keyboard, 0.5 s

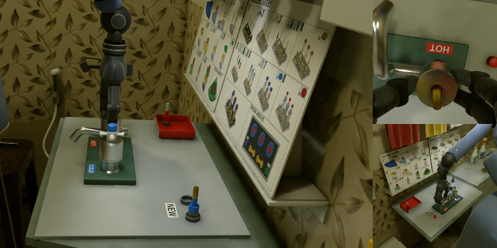R -164 411 1168, 0 100 -1, -23 1 97, 44, tips 0 -33 176, 15 33 178, -15 34 178. Camera 510, 3 33 94, 100 -10 0

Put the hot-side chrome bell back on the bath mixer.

> f1 z6 thumb 0 -18 4 index 0 14 3 middle 0 16 3
